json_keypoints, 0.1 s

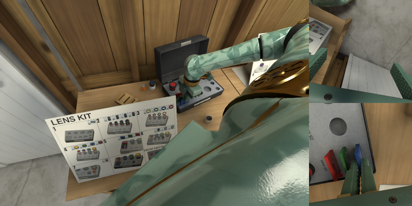R 300 -444 885, 0 0 -100, -97 26 0, 5. L 363 268 1127, 0 1 -100, 30 95 1, 110. Base. Head -42 55. Camera 95 -48 1444, 43 -38 -82, -67 -74 0
{"right": {"points": [300.3, -444.0, 1004.5, 312.2, -446.8, 884.5, 288.4, -440.3, 884.5]}, "left": {"points": [363.2, 266.7, 1247.1, 382.0, 329.6, 1127.5, 343.2, 205.5, 1126.8]}, "base": [0.0, 0.0, 0.000], "head": [-0.734, 0.959]}

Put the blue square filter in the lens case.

{"right": {"points": [300.5, -444.1, 999.1, 310.2, -446.3, 879.1, 290.9, -441.0, 879.1]}, "left": {"points": [363.3, 266.7, 1247.1, 382.1, 329.6, 1127.4, 343.4, 205.5, 1126.7]}, "base": [0.1, 0.2, 0.000], "head": [-0.732, 0.958]}
